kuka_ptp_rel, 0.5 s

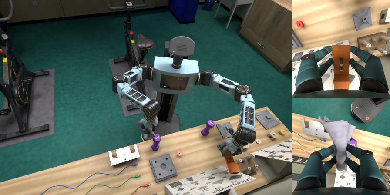R joints 112 31 -91 80 -73 104 103, 513 -144 282, 0 0 -100, -60 80 0, 7, tips 17 -11 130, 19 11 130, -19 9 131, -19 -13 131. L joints 119 42 -118 64 -68 92 116, 571 333 223, 0 -1 -100, -15 99 -1, 38, tips 19 27 130, 19 -28 131, -19 -27 131, -19 28 131. Torso joints 640. Base. Camera 1010 -151 1206, -62 -3 -78, -10 99 4

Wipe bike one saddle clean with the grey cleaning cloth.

R: PTP_REL {A1 -0.05, A2 -0.06, A3 -0.01, A4 -0.15, A5 -0.03, A6 0.00, A7 -0.09}
R: GRIP(0.0)
L: PTP_REL {A1 -0.09, A2 -0.12, A3 0.01, A4 -0.20, A5 0.02, A6 0.00, A7 -0.07}
L: GRIP(23.6)
SET_base({forward 0.8, left -1.0, turn_left -1.19})
